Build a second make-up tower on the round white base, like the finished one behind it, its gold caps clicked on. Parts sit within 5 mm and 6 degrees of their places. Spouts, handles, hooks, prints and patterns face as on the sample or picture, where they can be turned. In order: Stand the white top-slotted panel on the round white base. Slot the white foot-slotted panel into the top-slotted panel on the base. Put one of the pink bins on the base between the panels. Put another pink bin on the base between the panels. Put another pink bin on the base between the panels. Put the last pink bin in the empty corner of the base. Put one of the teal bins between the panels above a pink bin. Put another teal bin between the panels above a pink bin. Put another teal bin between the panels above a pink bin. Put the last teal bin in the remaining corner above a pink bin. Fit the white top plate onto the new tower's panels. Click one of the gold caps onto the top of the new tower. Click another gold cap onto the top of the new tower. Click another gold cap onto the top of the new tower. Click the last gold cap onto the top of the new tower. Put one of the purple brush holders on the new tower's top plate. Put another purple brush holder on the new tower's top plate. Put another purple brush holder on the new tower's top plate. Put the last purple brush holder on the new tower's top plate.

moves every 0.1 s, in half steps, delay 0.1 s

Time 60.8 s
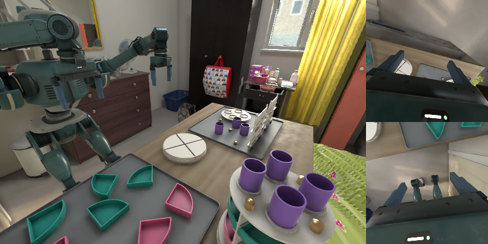C527 R419547382501600500446500416110e347507364 L475551464500600500554500584110e438511527

hold
B500501499
B501503497
B502506495
B503509492
B504513489
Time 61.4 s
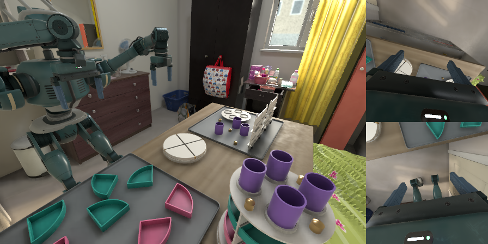C527 R420547382501600500446500416110e347507365 L476551463500600500554500584110e439511527

B505516485
B506518483
B506520481
B507523479
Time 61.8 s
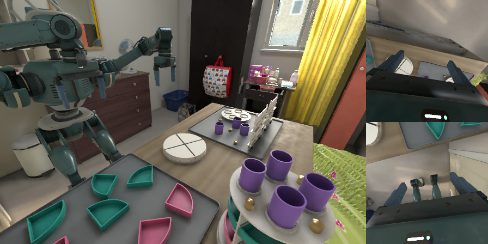C527 R421547383501600500442500418110e348507369 L481551462500600500558500582110e446511527

B508526476
B510529474
B510531472
B511532470
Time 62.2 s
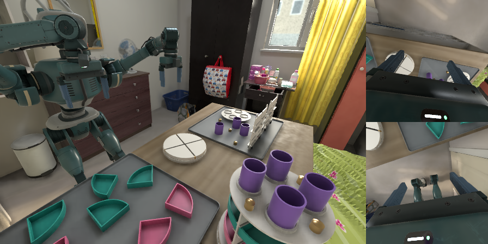C527 R424547384501600500437500423110e350507375 L489551458500600500563500577110e459511525

B511533469
B512535467
B512537466
B513538465
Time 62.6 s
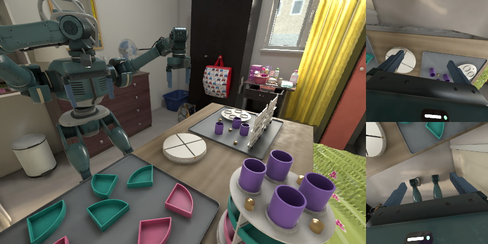C527 R427547385501600500430500429110e353507382 L499551453500600500570500571110e475511522

B513539464
B513539464
B513540464
B513540464
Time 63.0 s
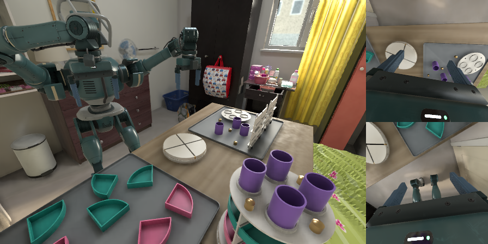C527 R431547385501600500423500437110e357507391 L510551445500600500577500563110e494511517

B513539464
B513539464
B513538464
B513538465
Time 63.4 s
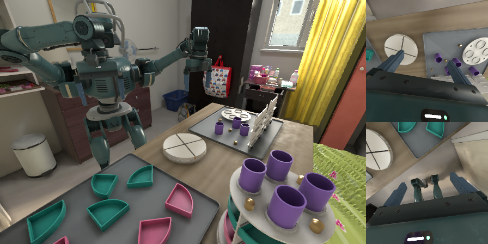C527 R435547386500600499416500445110e362507400 L520551437500600500584500555110e512511510

B512537466
B512535468
B511534469
B510532471
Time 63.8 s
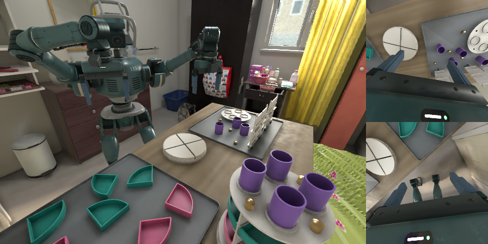C527 R439547386500600499411500454110e368507407 L529551428500600500589500546110e528511501

B510530472
B509528474
B508525477
B507522479
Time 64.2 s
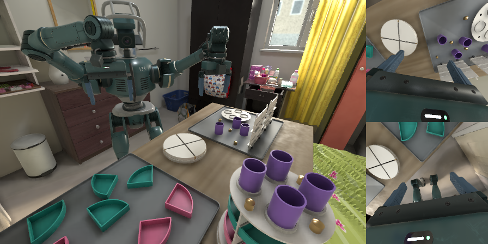C527 R443547385500600499408500462110e373507412 L535552420500600500593500538110e541511493

B507520481
B506518483
B505515487
B503512490
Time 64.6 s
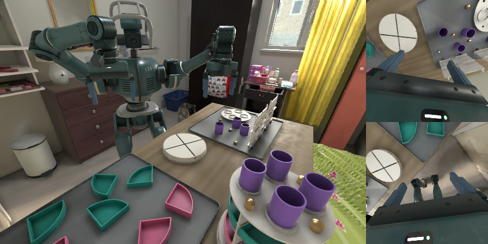C527 R445547385500600499405500467110e377507416 L539552414500600500595500533110e549511487

B502509492
B502506494
hold
hold
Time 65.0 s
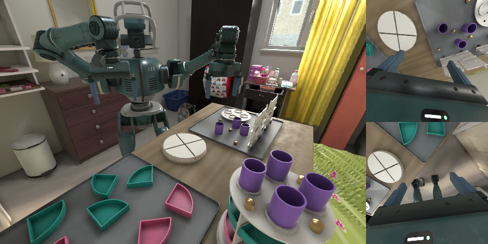C527 R446547385500600499405500470110e379507417 L541551411500600500595500530110e553511484

hold
hold
hold
R482498505500506500500
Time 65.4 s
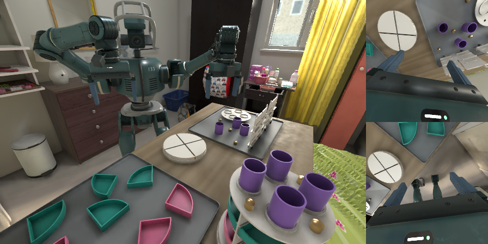C527 R446547385500600499405500470110e379507417 L541551411500600500595500530110e553511484

R464494513500510500500
R440488521500514500500
R421486528500518500500
R412486532502522501500
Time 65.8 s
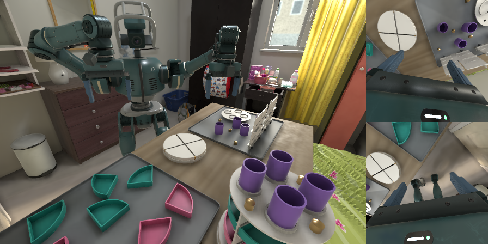C527 R439546387500600499403500476110e372506419 L541552411499600500595500530110e553511484

R416486528502522501500e423498529
R435490521502520501500e441498527
R457494516502514501500
R480496509
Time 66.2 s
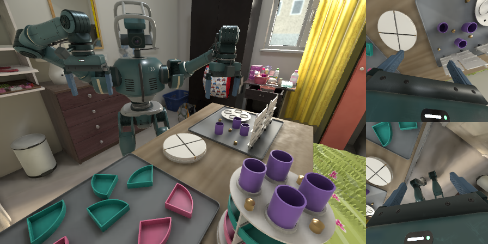C527 R421543393500600499400500492110e355506424 L541551411500600500595500530110e553511484

R493498503
R500500500500500500500
hold
L500500500500498500460
L504500500500494500460
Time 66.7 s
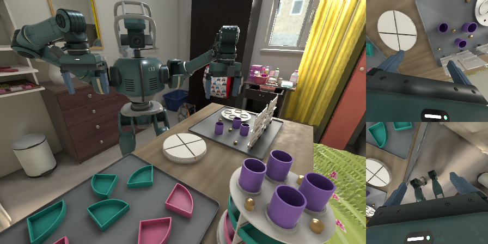C527 R419543394500600500400500495110e353506426 L541552411500600500595500530110e553511484

L509502501500486500460
L516504501500478500460
L521504501500472500460
L523504500500466500460
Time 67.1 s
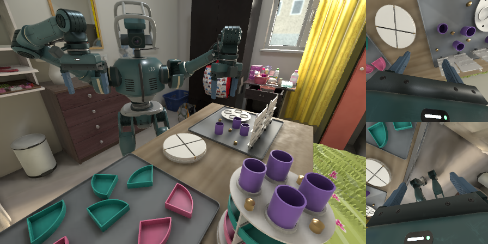C527 R419543394500600500400500495110e353506426 L544552411500600500591500542077e553511484

L523506500500464500460
L525506502500462500465
L526506500500462500500
L526506500500464500500
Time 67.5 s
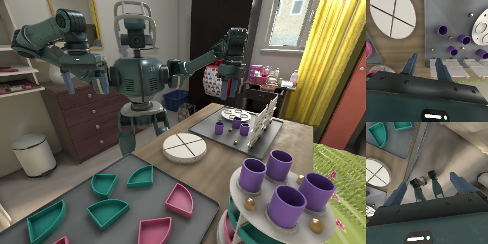C527 R419543394500600500400500495110e353506426 L549553411499600500576500565041e554512485

L525506502500464500500
L527506503500462500500e500496504
L528506501500462500500
L526504500500464500500
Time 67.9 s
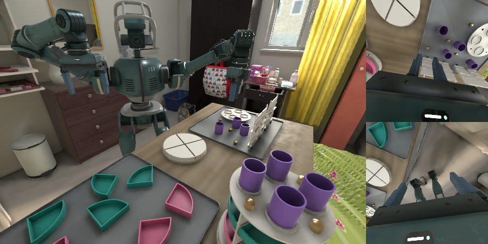C527 R419543394500600500400500495110e353506426 L555555412499600500556500583029e555512486

L528506501500464500500
L531508500500462500500
L533508500500464500500
L533508500500464500500
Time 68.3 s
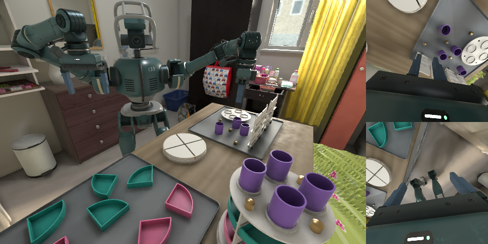C527 R419543394500600500400500495110e353506426 L561556412499600500531500595029e555513486

L535510501500462500500
L535508501500462500500
L532508501500464500500
L531508500501464498500
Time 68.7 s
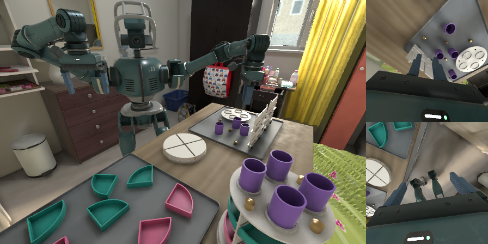C527 R419543394500600500400500495110e353506426 L568558412499600500503500600029e555515485

L531508500501462498500
L531506500500464500500
L529506502498464499500e499498497
L528506501498464499500
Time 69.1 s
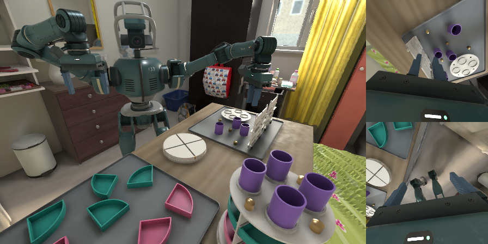C527 R419543394500600500400500495110e353506426 L575559412499600500476499597029e555516484

L526506500500464500500
L526508500500464500500e504516490
L525508502500462500500
L525506502500462500500
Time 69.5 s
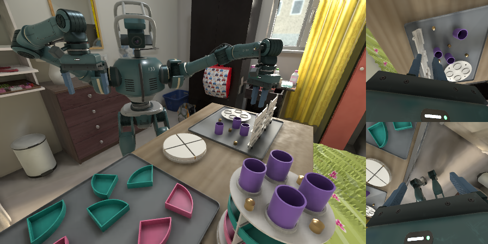C527 R419543394500600500400500495110e353506426 L580561412499600500451500587029e555517482

L525506502500464500500
L522506499500466500500
L521506501500468500500
L514504500500476500500
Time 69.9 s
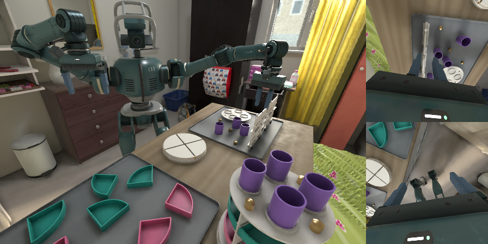C527 R419543394500600500400500495110e353506426 L586562412499600500429499570029e555519480

L510502499500484500500
hold
L502500501501498498500
L500500500
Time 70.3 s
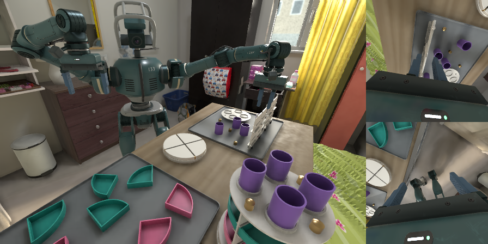C527 R419543394500600500400500495110e353506426 L587563412499600500422499563029e555520479

L500500500500500500500
hold
hold
hold
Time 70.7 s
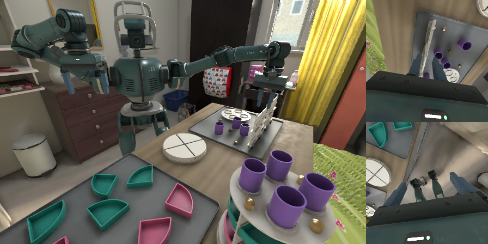C527 R419543394500600500400500495110e353506426 L587563412499600500422499563029e555520479

L500514500
L500530500
L501542498
L501542498e512522510
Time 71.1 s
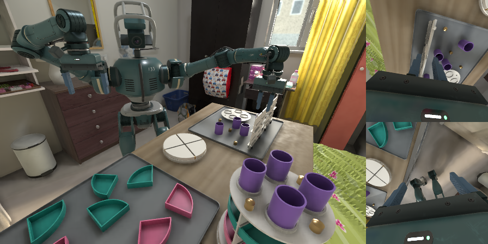C527 R419543394500600500400500495110e353506426 L587567412499600500422499563029e556521480

L501538498e514524509
L500532500498500499472e512516510
L500520500
L500510500
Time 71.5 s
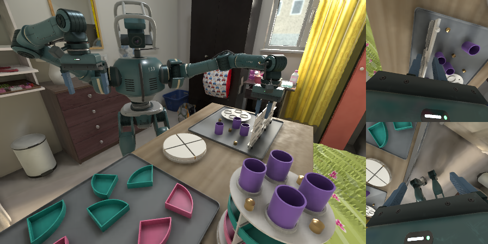C527 R419543394500600500400500495110e353506426 L588575412500600500422500563024e558525481

hold
hold
hold
hold
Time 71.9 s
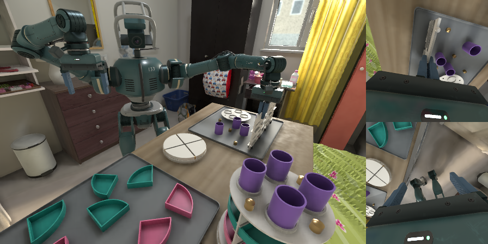C527 R419543394500600500400500495110e353506426 L588575412500600500422500563004e559525482

hold
L500482500
L500466500
L498458499
L494462499
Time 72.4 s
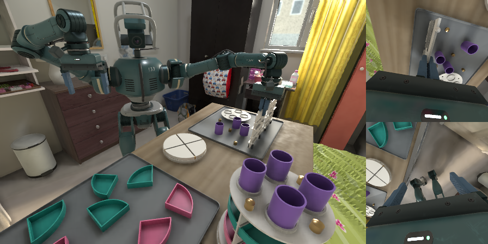C527 R419543394500600500400500495110e353506426 L588571412500600500422500563004e558524481

L481472493500502500500
L464482487500504500500
L439486481500508500500
L419484475500512500500
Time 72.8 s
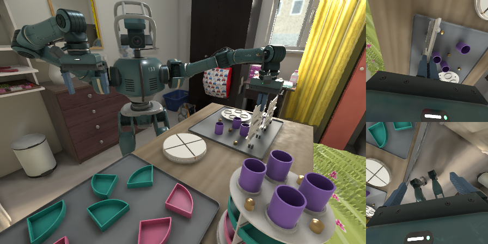C527 R419543394500600500400500495110e353506426 L582565410500600500423500564004e556521480

L406488474500514500500
L400492475502516501500e485480490
L398494478502518501500e481478488
L398496481500518500500
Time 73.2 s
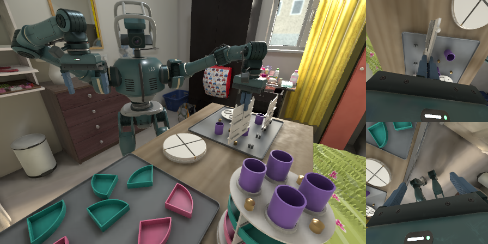C527 R419543394500600500400500495110e353506426 L562563405500600500431500573004e554518479

L399500484500516500500
L398500486499516502500
L396500489499514502500
L397502492500514500500
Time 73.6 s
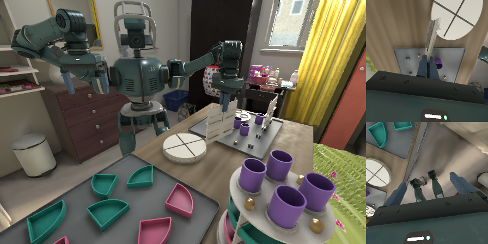C527 R419543394500600500400500495110e353506425 L540563401500600499441500580004e550515476

L395506493500514500500e471484475
L400508494500514500500e468484475
L407510494500514500500e468490473
L414512493502514501500e469494474
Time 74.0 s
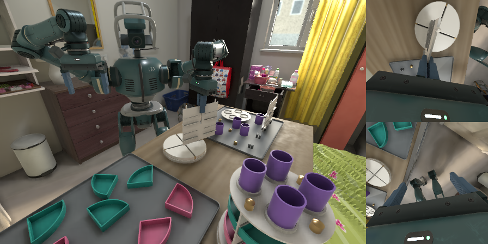C527 R419543394500600500400500495110e353506425 L518564400500600500449501586004e545512471

L435512495502512501500
L457508497
L479504499499502502500
hold
